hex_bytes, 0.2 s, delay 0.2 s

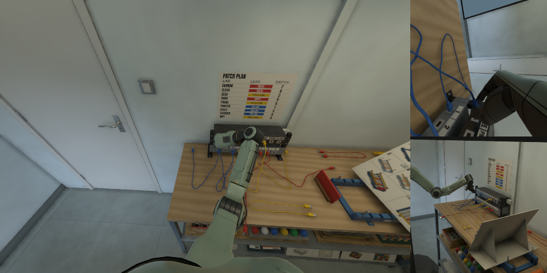R 91 610 628, -5 70 71, -99 5 -11, 1, tips 21 42 149, 21 72 150, 8 54 76, -14 51 67. Base. Head -43 41. Camera 782, 0 66 75, 100 0 0

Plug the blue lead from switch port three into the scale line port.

7C57EF841804802814FEA800800800800800800800800800800800800800800800800800
